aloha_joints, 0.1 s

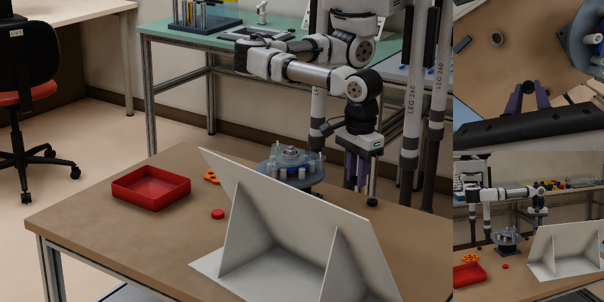R joints 25 96 -87 105 -84 92 -76, 676 225 901, -1 -1 -100, -42 -91 1, 24. Torso joints 597. Base. Camera 2000 778 1591, -75 -52 -40, -56 83 -1
[0.441, 1.667, -1.526, 1.829, -1.459, 1.599, -1.322, 0.22, 0.597, 0.000, 0.000, 0.000]

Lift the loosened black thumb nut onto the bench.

[0.378, 1.625, -1.610, 1.767, -1.523, 1.520, -0.863, 0.00, 0.597, 0.000, 0.000, 0.000]
